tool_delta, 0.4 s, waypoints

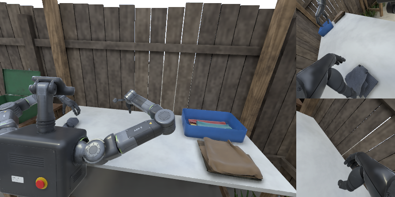R -128 448 957, 5 95 31, -25 -29 92, 54, tips 15 12 124, 21 81 125, 4 81 126, -12 82 121, -28 84 110. L -621 533 1008, 0 100 0, -99 0 13, 96, tips 15 12 123, 21 -104 125, 4 -107 125, -13 -106 122, -28 -104 102. Base. Camera 641, 1 35 94, 100 -4 0

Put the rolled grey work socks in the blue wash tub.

R500500500500500500499t500499500i500501500m500501500r500500500l500500500 L507503541491500481500t500500500i500498500m500500500r500500500l500500500 B500500500
